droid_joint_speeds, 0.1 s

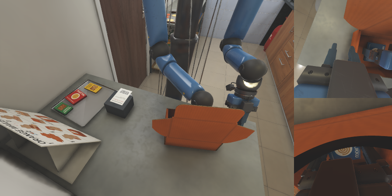R joints -30 12 77 0 -89 33, 450 -6 18, 0 0 -100, -7 -100 0, 94. L joints -10 -9 115 -2 -81 5, 465 155 123, 42 -4 -90, -8 -100 0, 35. Torso joints 810. Base. Camera 791 -178 610, -68 -6 -73, -6 100 -2

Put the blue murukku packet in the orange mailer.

[0.00, 0.00, 0.00, 0.00, 0.00, 0.00, 0.00, 0.00, 0.00, 0.00, 0.00, 0.00, 0.00, 0.63, 0.000, 0.000, 0.000, 0.00]
